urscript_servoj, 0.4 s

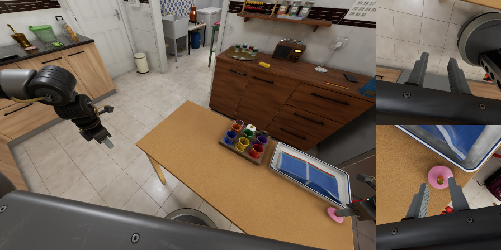R joints 106 96 -124 116 -75 -9 -87, 275 -570 58, 0 1 -100, 29 -96 -1, 33. L joints 119 66 -123 134 -77 4 126, 366 403 168, 0 -1 -100, -49 -87 1, 34. Torso joints 743. Base. Camera 126 11 636, 64 10 -76, 15 -99 0
servoj([1.8519, 1.6721, -2.1591, 2.0329, -1.3041, -0.1541, -1.5200]) # right
rq_move(179) # right
servoj([2.0704, 1.1442, -2.1382, 2.3345, -1.3526, 0.0762, 2.1941]) # left
rq_move(177) # left
set_torso([0.743])
set_base([0.000, 0.000, 0.0000])

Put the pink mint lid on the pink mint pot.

servoj([1.7817, 1.6511, -2.2229, 1.9874, -1.1677, -0.1905, -1.5638]) # right
servoj([2.0698, 1.1445, -2.1387, 2.3364, -1.3522, 0.0741, 2.1955]) # left
set_base([0.000, 0.000, 0.0001])
